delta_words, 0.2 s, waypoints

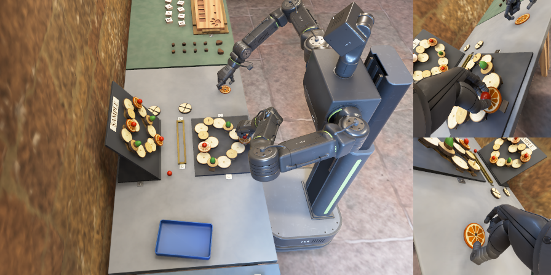R 100 1237 1243, 0 100 0, -82 0 -57, 29, tips 13 11 91, 13 68 91, 5 36 63, -8 34 56, -18 33 50. L 170 1198 912, 0 100 0, 90 0 -43, 12, tips 12 -24 104, 20 -49 105, 4 -49 105, -9 -36 47, -18 -35 43. Base. Camera 1259, 0 80 60, 100 -1 0

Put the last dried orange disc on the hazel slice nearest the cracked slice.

R right 0 tipaway 0t500501500i500501500m500500499r500500500l500500499 L down 5 close 12t505460477i496520490m500521487r500500500l501501501
